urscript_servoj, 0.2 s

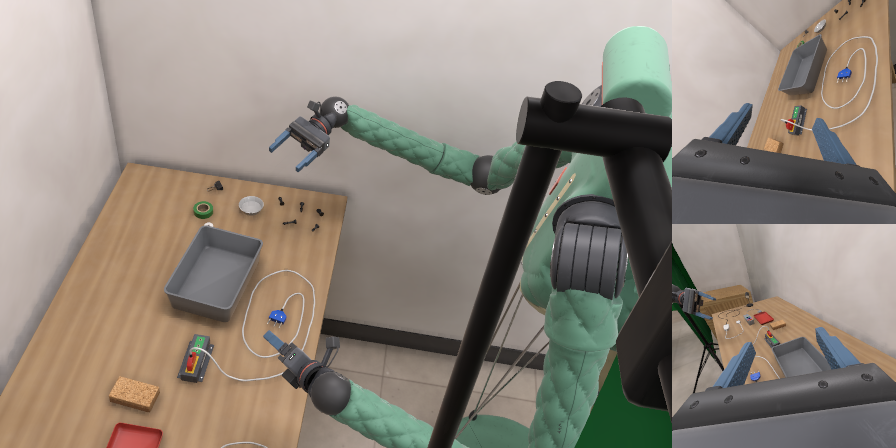R joints 25 25 -15 97 92 -63 116, 838 -145 383, 33 92 -21, 94 -30 15, 85. L joints -13 22 15 121 69 -53 73, 640 362 272, 78 -54 -33, -50 -19 -85, 85. Torso joints 944. Camera 279 1291 1675, 19 -68 -71, -94 -34 7
servoj([0.4307, 0.4323, -0.2552, 1.6896, 1.6106, -1.0926, 2.0183]) # right
rq_move(58) # right
servoj([-0.2246, 0.3767, 0.2545, 2.1059, 1.2018, -0.9240, 1.2786]) # left
rq_move(58) # left
set_torso([0.944])

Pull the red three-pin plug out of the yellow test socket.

servoj([0.4127, 0.4285, -0.2914, 1.6866, 1.5848, -1.0981, 2.0116]) # right
servoj([-0.1851, 0.4505, 0.1454, 2.0690, 1.0823, -0.8804, 1.0365]) # left
